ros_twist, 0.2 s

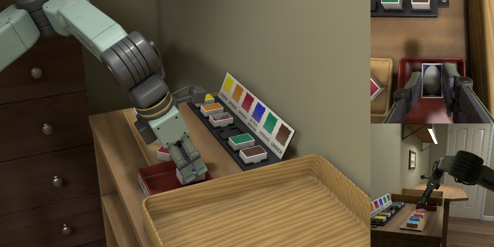R 721 -69 872, 40 8 -91, 19 -98 0, 29. Camera 583 -707 1362, 17 83 -52, 98 -20 1

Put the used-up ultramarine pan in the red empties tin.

twist: {linear: {x: 0.000, y: -0.001, z: -0.046}, angular: {x: 0.00, y: 0.00, z: 0.00}}
gripper: {position: 0.015}
